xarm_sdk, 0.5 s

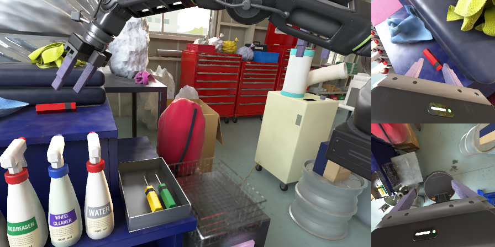R 390 37 1113, 0 0 -100, 0 -100 0, 110. L 524 804 979, 18 52 -83, 68 -67 -28, 60. Camera -183 746 1120, 86 -38 -34, -38 -92 7
right.set_servo_cartesian([389.8, 37.2, 1113.3, 179.9, 0.1, 0.0])
right.set_gripper_position(850)
left.set_servo_cartesian([523.9, 804.3, 979.3, -161.7, -28.6, 36.5])
left.set_gripper_position(463)

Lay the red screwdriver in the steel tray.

right.set_servo_cartesian([390.0, 37.3, 1113.3, 180.0, 0.0, 0.0])
left.set_servo_cartesian([526.8, 811.9, 978.6, -172.9, -35.5, 60.2])
